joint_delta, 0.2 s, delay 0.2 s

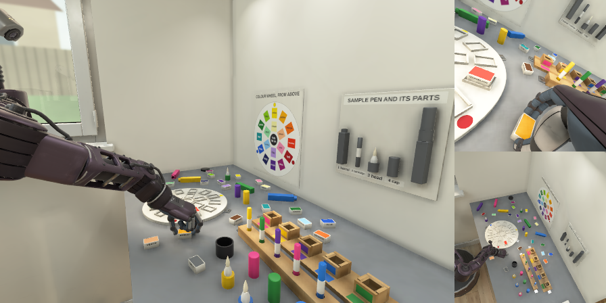R joints 69 87 -98 119 31 -48 95, 422 -366 20, 10 16 -98, 86 -51 0, 35, tips 12 15 104, 20 62 105, 5 63 105, -8 34 56, -18 32 50. Torso joints 619. Base. Camera 168 -892 349, 60 78 -19, 79 -61 -1

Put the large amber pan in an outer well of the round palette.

R503503503505506495495484t501508499i500497500m500497500r500500499l500500499
